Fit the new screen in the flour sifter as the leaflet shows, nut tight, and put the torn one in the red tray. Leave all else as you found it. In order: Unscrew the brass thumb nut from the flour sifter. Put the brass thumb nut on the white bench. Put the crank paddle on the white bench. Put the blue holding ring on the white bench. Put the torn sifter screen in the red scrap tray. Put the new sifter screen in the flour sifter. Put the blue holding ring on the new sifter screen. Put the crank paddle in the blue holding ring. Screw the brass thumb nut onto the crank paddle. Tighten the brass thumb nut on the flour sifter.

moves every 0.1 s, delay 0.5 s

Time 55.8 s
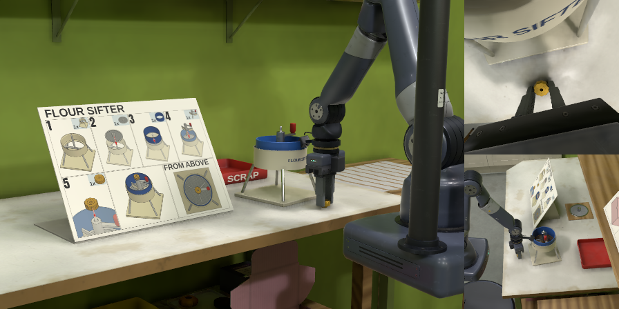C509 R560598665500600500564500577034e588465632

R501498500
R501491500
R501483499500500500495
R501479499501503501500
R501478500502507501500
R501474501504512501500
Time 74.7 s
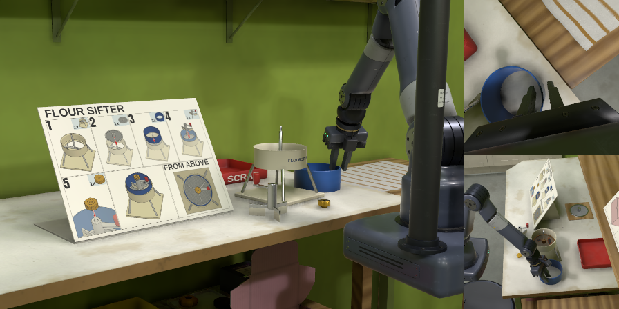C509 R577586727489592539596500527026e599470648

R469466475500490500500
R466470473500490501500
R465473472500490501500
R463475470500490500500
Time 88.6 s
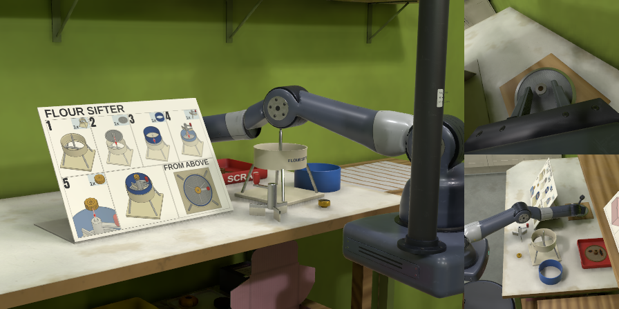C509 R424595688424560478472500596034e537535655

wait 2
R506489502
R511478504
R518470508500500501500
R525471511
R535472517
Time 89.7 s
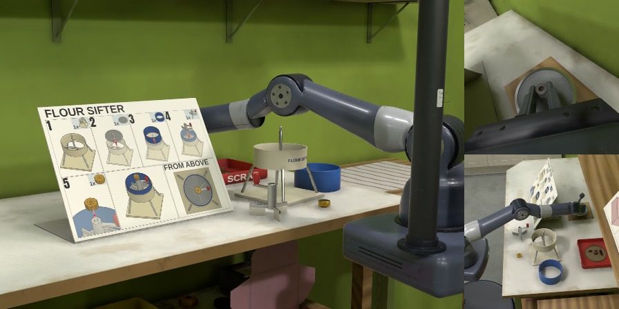C509 R428587690423560478472500596022e539526656

R545474521
R546474519
R548474517
R549475512
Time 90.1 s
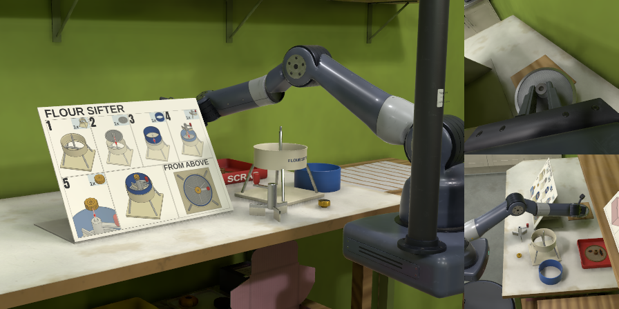C509 R444576699423560478472500596022e549510659

R551475507500501499500
R551476501
R552477497500501500500
R551479491499502500500
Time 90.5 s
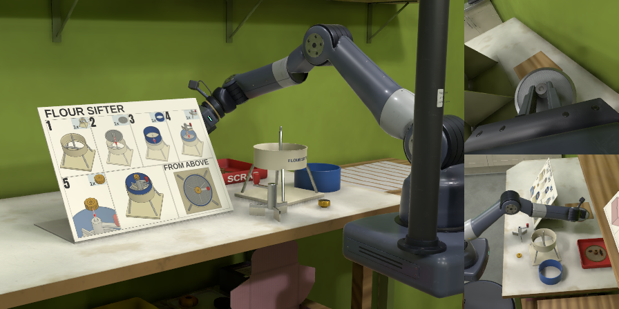C509 R466564709423560478472499596022e564495661

R551480486
R550482481500502500500
R549484478500502500500
R548485476500502499500
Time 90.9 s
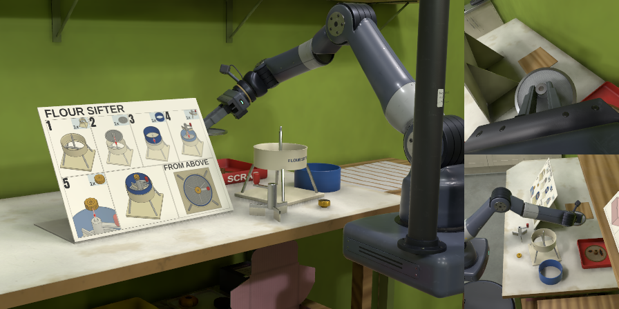C509 R485554712423560479473499596022e575485659

R546488475500502499500
R538496477
R530505480499501500500
R521510484
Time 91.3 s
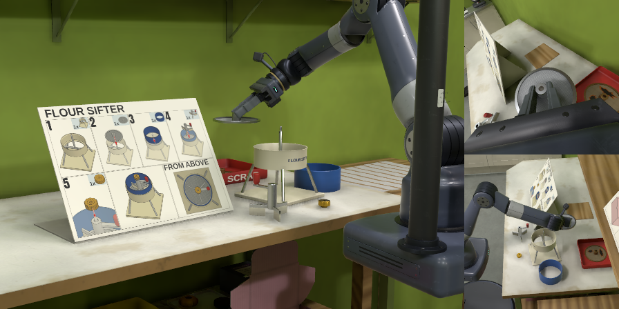C509 R507546706422560482477500597022e588473649

R515511488
R508507493
R503503498
hold
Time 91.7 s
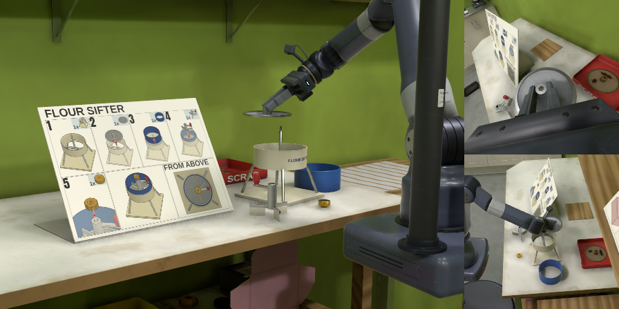C509 R526542696422560484480499598022e599464636

hold
hold
R501501500
R502502501
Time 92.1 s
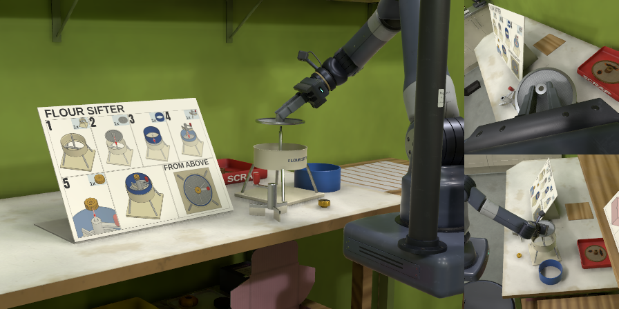C509 R532546691422560484480500598022e601463633

R501503502
R501504501
R501505500
R501504499
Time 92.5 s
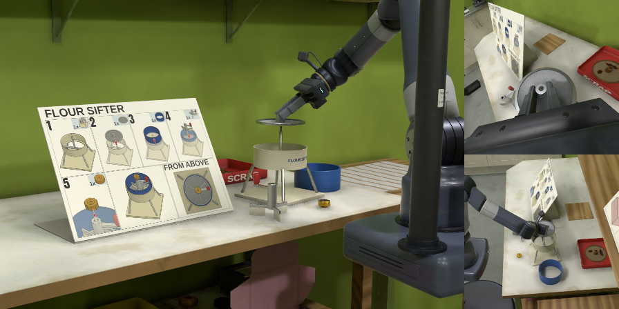C509 R532546691422560484480500598022e601463633

R500504499
R500504500
R501504500
R501504500
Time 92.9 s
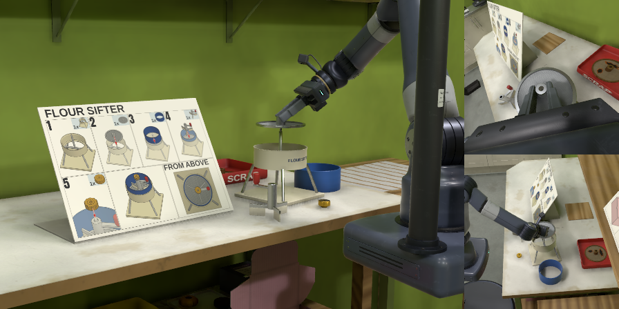C509 R533548692422560484480500598022e601464635

R501504499
R500504499
R500504499
R501504500
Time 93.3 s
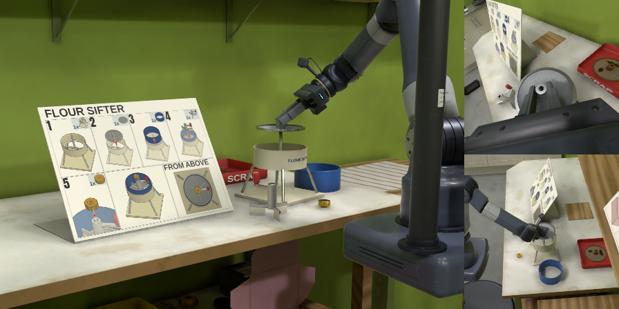C509 R533550692422560484480500598022e601464636

hold
hold
hold
R501508499
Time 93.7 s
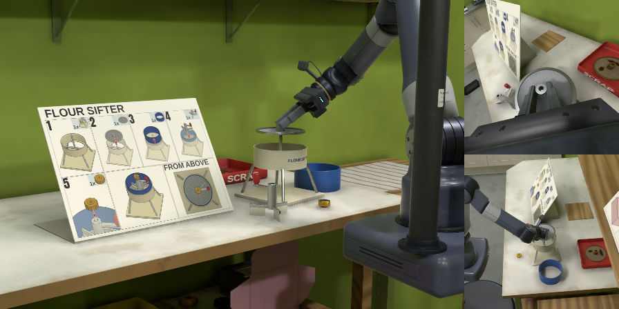C509 R533552692422560484480500598022e600465637

R501518499
R500523500
R500523500
R501522500
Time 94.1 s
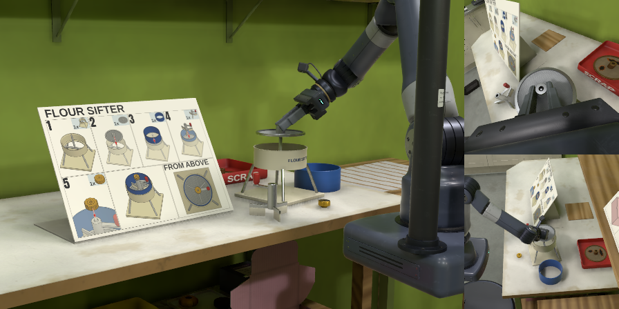C509 R533553692422560484480500598022e600465638

R501522500
R501519500
R501516500
R500511500
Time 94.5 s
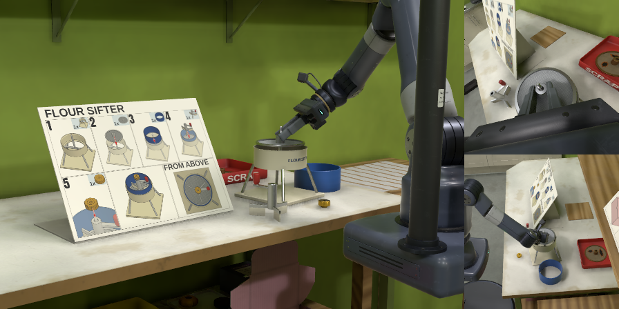C509 R533561692422560484480500598022e599467642

R500508500
hold
hold
R500501500500500501518
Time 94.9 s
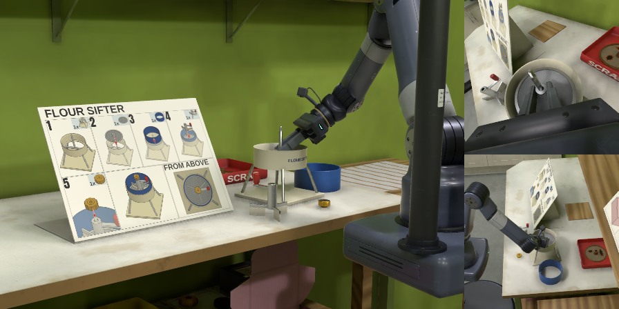C509 R533571692422560484480500598022e596471649

hold
hold
R501499499
hold
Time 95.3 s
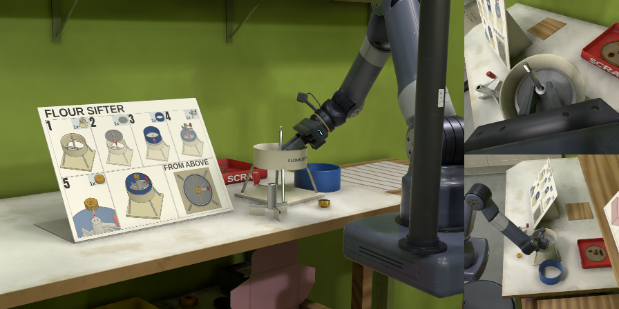C509 R533573692422561485480500598022e596471650

hold
hold
R503488500500501499500
R507477501499504498500
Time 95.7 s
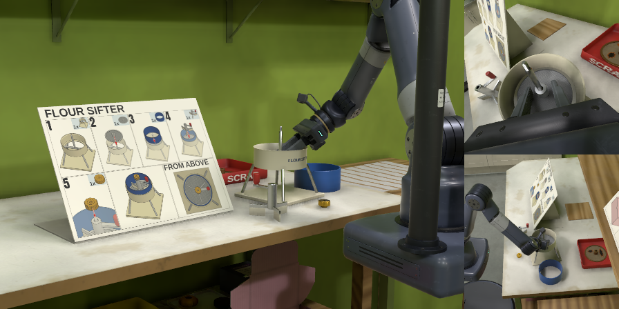C509 R533573692421560484480500598040e596472650

R510474501499508498500
R512477503498511497500
R515479505497514495500
R517482505496516494500
R518484506497517494500
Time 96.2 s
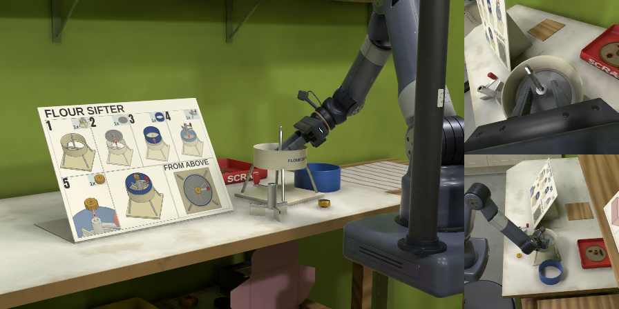C509 R533570692422561485482500598040e597471649

R517487508497517495500
R518491509497517495500
R518494510497517494486
R518497512497517494500
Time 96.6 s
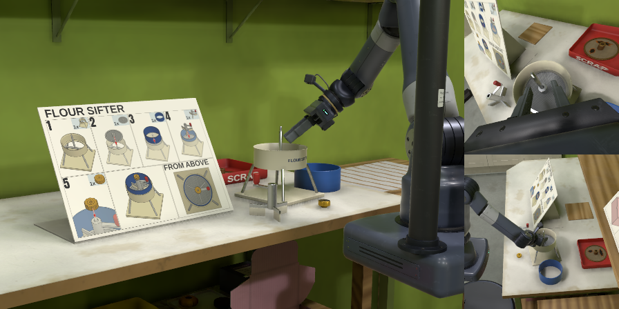C509 R540559694425566499504505600040e602463634

R518500514496517494500
R519504515496517494500
R518507516497518494500
R518511518497518494500
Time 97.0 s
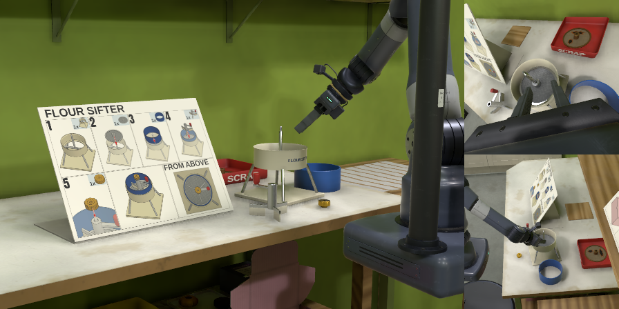C509 R547555697431571513526508596040e605461627

R518514519497517494500
R519515520497517494500
R519515520497517494500
R519515520497518494500
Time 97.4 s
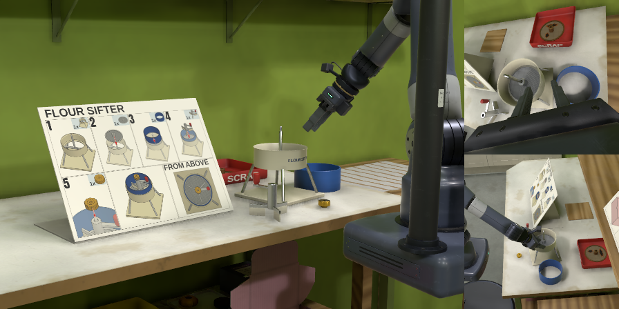C509 R555556704442578525550510586039e606460623

R519515519497518494500
R519515519497518494500
R520515519497518494500
R518514517497516495500
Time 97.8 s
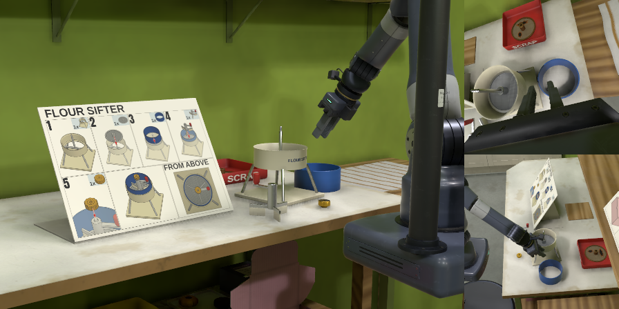C509 R562562712457584534571509569026e605461626

R517513515497515495500
R513510512498512496500
R509507508499509497500
R505503504
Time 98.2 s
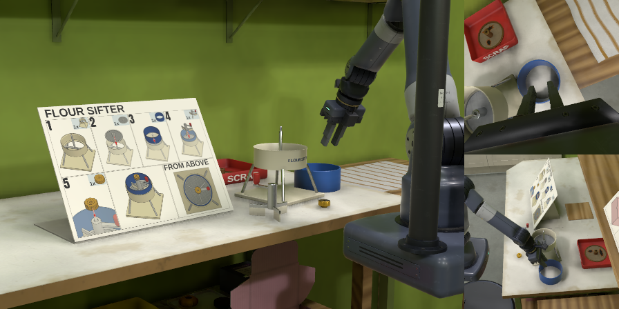C509 R571570722476589539589504545026e603463635

hold
hold
hold
hold
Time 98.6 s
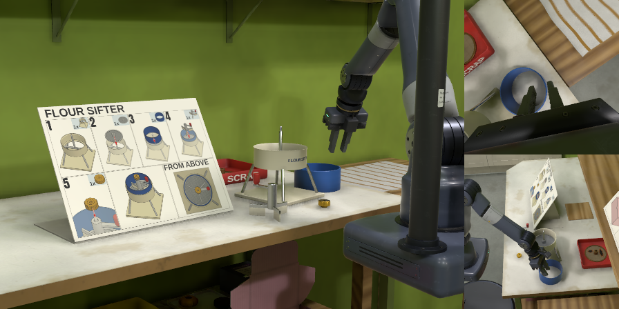C509 R577575727488591539596500528026e601466641

hold
R500500498
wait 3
R500507500
R500515500
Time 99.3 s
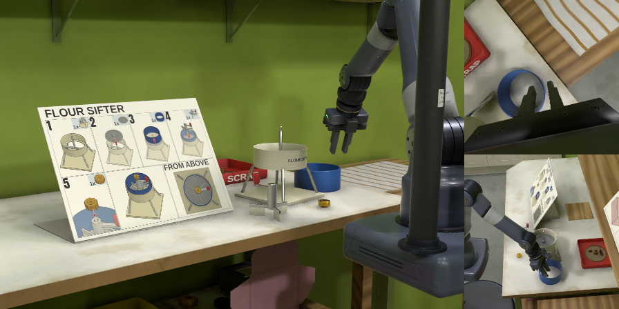C509 R577575727489591539596500527026e601466641

R500522499499500500500
R500523499
R500520499
R500514500
hold
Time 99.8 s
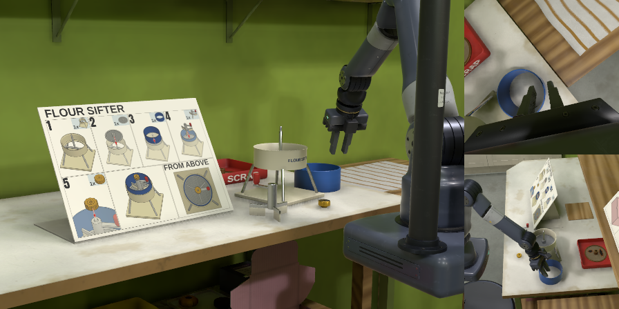C509 R577577727489591539596500527026e600467643

R501502499
hold
R501500499500500500474
R500499500
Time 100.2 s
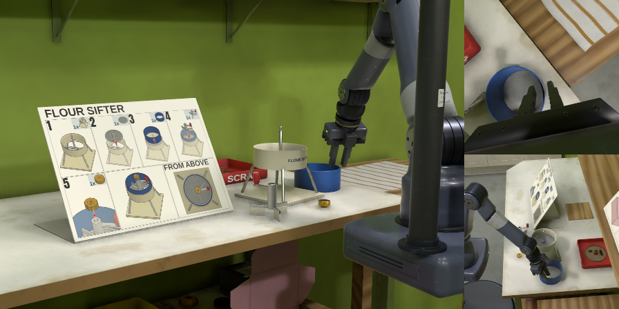C509 R577586727489592538596500527026e599470649

hold
hold
hold
hold
